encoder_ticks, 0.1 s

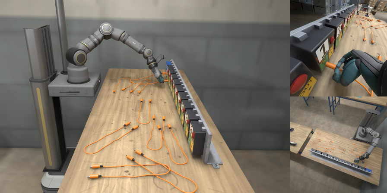R joints -44 52 -47 87 5 33 120, 618 16 894, 54 17 -82, -5 -97 -24, 0, tips 14 28 90, 16 44 91, 6 36 57. Torso joints 539. Base. Camera 448 -1447 1422, 3 92 -40, 100 -2 3
1547,2642,1510,3042,2108,2426,3413,0,14,28,90,16,44,91,6,36,57,539,0,0,2048

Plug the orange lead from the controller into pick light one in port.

1561,2656,1517,3010,2112,2436,3412,0,15,32,89,17,40,90,6,36,57,539,0,0,2048
